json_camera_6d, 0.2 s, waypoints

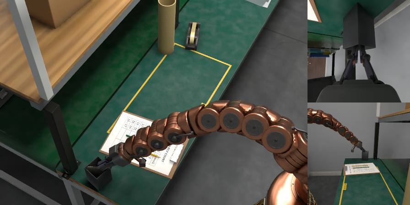R -190 234 1593, -71 44 56, 3 80 -60, 5. Camera 1521, -1 -60 -80
{"arm": {"position": [-0.190, 0.234, 1.593], "rotation": [0.709, 0.410, 0.574, 0.025, 0.798, -0.602], "gripper": 0.005}}

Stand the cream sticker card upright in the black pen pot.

{"arm": {"position": [-0.189, 0.231, 1.588], "rotation": [0.703, 0.410, 0.581, 0.031, 0.799, -0.601], "gripper": 0.013}}
